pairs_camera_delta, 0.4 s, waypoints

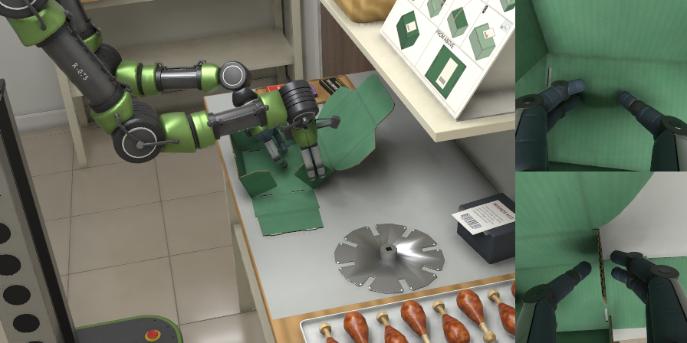R 134 -5 1728, 26 80 54, 13 53 -84, 23, tips 0 -21 145, 12 20 147, -12 20 147. L 60 -39 1864, 47 67 58, 13 60 -79, 42, tips 0 29 144, 12 -27 146, -12 -32 146. Base. Camera 996, -7 -84 -54

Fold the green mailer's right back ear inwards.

R: position x=+1 y=+1 z=+2 rotation rx=-0.1 ry=+0.3 rz=+0.1 grip=-9 thumb thumb_x=+0 thumb_y=+4 thumb_z=+0 index index_x=+0 index_y=-5 index_z=+0 middle middle_x=+0 middle_y=-4 middle_z=+0 | L: position x=+0 y=+12 z=+12 rotation rx=+0.7 ry=-0.5 rz=+0.4 grip=-15 thumb thumb_x=+0 thumb_y=-2 thumb_z=+1 index index_x=+0 index_y=+1 index_z=+0 middle middle_x=+0 middle_y=+6 middle_z=+0 | base forward=+1 left=+0 turn_left=+0.0
